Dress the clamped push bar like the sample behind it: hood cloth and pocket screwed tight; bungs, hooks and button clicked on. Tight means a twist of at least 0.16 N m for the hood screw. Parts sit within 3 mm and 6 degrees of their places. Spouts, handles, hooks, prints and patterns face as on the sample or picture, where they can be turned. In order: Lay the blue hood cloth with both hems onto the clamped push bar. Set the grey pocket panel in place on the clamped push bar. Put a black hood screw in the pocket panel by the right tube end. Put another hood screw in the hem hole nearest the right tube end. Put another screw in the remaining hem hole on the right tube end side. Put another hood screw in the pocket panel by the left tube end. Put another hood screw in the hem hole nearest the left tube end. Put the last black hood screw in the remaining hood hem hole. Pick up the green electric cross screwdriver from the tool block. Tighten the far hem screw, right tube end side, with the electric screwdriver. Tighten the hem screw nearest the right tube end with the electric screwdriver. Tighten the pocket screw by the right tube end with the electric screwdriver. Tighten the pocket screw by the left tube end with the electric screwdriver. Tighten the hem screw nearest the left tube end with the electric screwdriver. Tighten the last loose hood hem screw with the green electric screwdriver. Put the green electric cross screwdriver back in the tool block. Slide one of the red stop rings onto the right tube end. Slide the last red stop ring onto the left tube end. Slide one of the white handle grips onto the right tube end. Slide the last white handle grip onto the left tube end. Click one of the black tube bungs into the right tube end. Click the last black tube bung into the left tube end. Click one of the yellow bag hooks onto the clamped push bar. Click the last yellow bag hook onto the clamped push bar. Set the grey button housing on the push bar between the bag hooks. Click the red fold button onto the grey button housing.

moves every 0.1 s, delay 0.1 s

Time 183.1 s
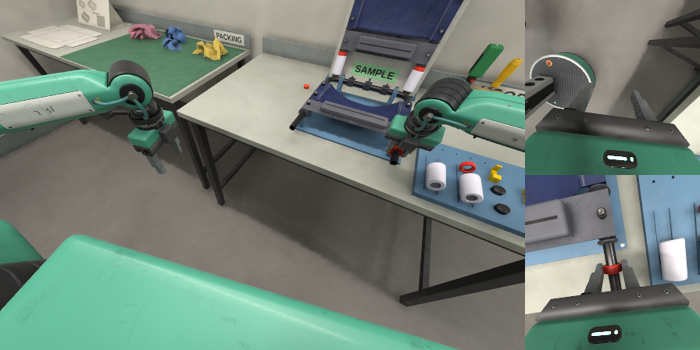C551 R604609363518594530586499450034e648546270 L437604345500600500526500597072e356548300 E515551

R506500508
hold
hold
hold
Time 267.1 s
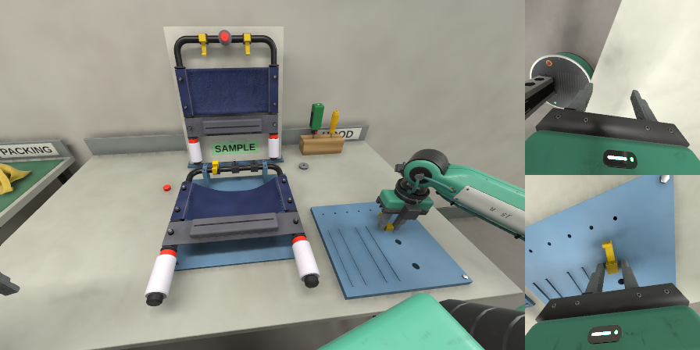C539 R594624343500600500600500495021e656577272 L381608282500600500463500593072e343552198 E478538

hold
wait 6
R498488500500498500500
R496477502500495500500
R489471506500485500500
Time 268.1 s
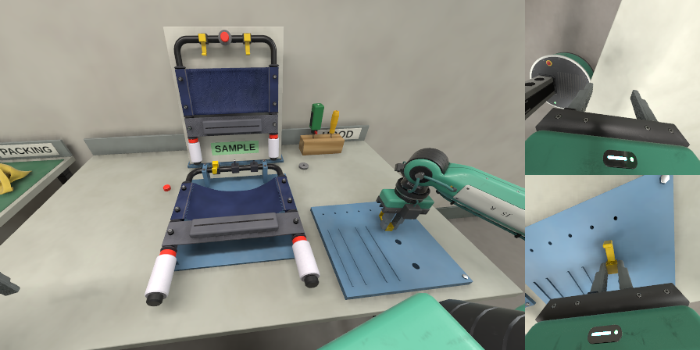C539 R594622343500600500600500497019e656577273 L381608282500600500463500593072e343552198 E478538

R481469510500475500500
R476471513500471500500
R474477515500471500500
R471483516500471500500
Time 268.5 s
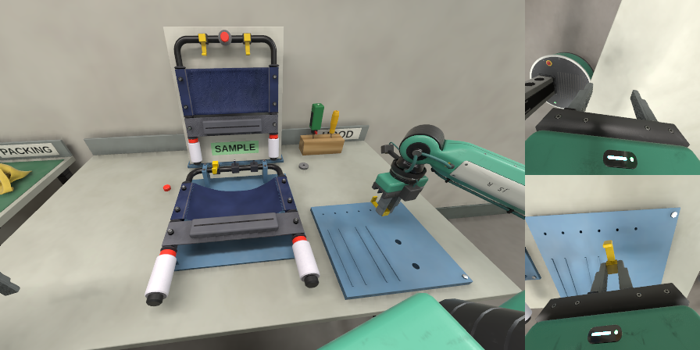C539 R585608348500600500594500534019e653567288 L381608282500600500463500593072e343552198 E478538

R468488517501470500500
R467491518501470500500
R467492519500471500500
R466492519500471501500e478474535
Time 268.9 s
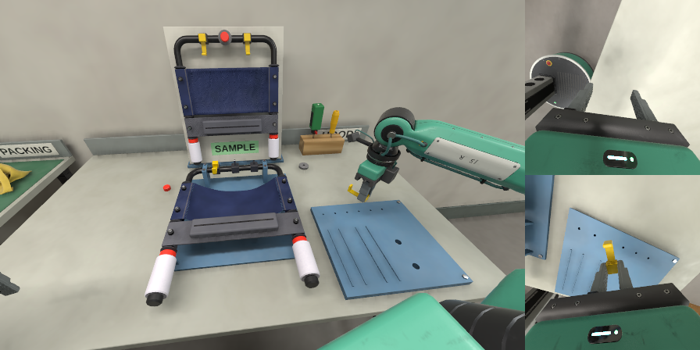C539 R572604355500600500573499568019e648559300 L381608282500600500463500593072e343552198 E478538

R466492519501471501500e477473532
R467492519501471500500
R467493519500470500500
R466493519500470501500
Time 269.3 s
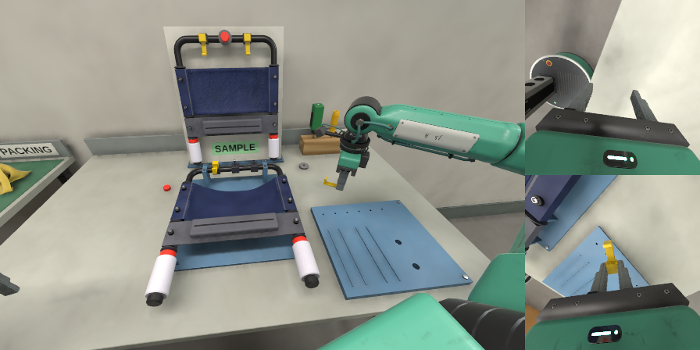C539 R555600365501600500530500595019e634546319 L381608282500600500463500593072e343552197 E478538

R466492519500471501500
R467492518500471500500
R467492518501471500500e469486524
R467492518501470501500e468486522
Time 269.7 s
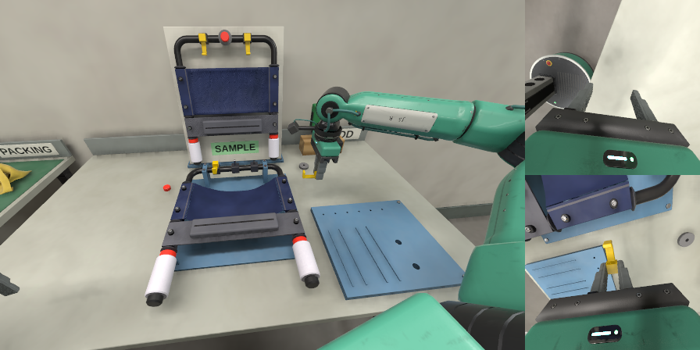C539 R542598372500600499491501600019e624541328 L381608282500600500463500593072e343552197 E478538

R467492519500470500500
R467492519500470500500
R467493518501471500500
R467492519501471501500
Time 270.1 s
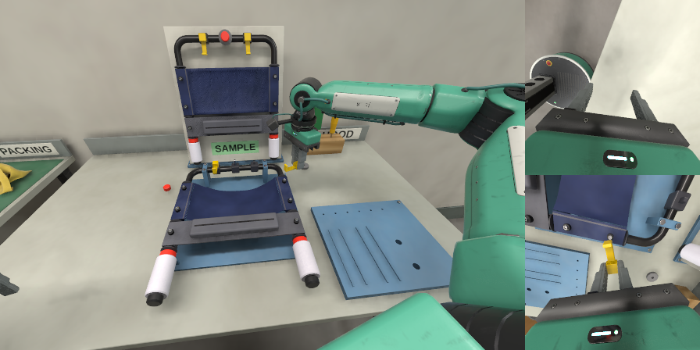C539 R527595381501600499447501585019e610536337 L381608282500600500463500593072e343552197 E478538

R468493519500471501500
R467493519500470500500e462496516
R469493517501472500500
R481495510501483500500
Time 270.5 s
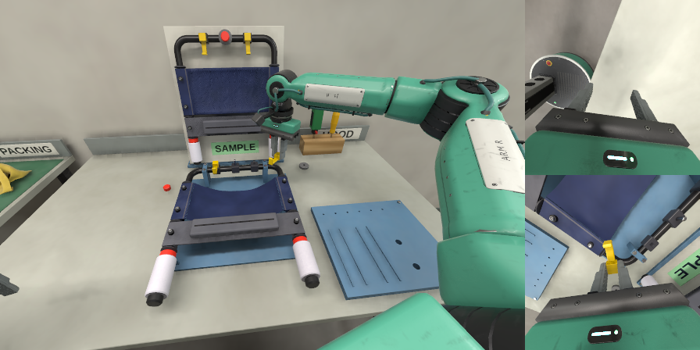C539 R512592390500600500415500553019e594535345 L381608282500600500463500593072e343552197 E478538

hold
hold
R502498499500500501500
hold
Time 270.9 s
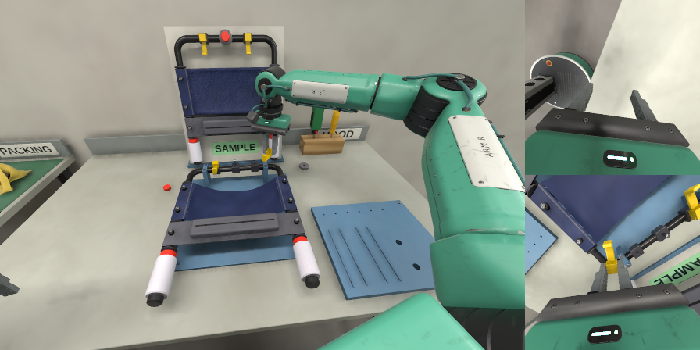C539 R507591392500600500408500540019e589535347 L381608282500600500463500593072e343552197 E478538

R498499501500498500500
R487498508500487500500
R475497514500476500500
R472504515500473500500
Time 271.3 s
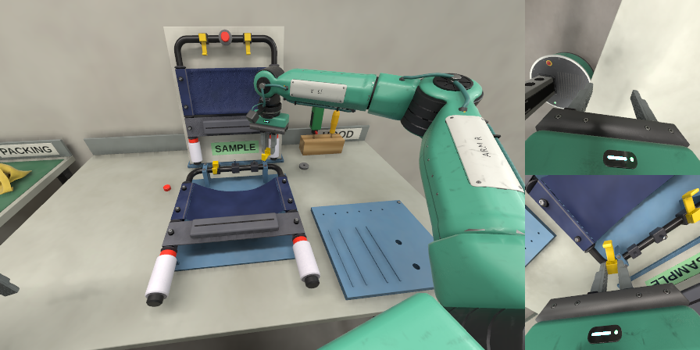C539 R504590394500600500405500531019e586535348 L381608282500600500463500593072e343552197 E478538

R477513513501475500500
R486516509501481500500
R492515505500488500500
R497511502500493501500
